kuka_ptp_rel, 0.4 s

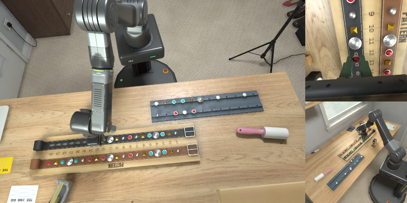R joints 21 58 71 0 51 -104, 585 -274 61, 0 0 -100, 99 -12 0, 17. Torso joints 450. Base. Camera 870 -47 928, -43 5 -90, 21 98 -5

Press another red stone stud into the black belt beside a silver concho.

PTP_REL {A1 -0.13, A2 0.00, A3 0.00, A4 0.00, A5 0.00, A6 0.13}
GRIP(0.3)
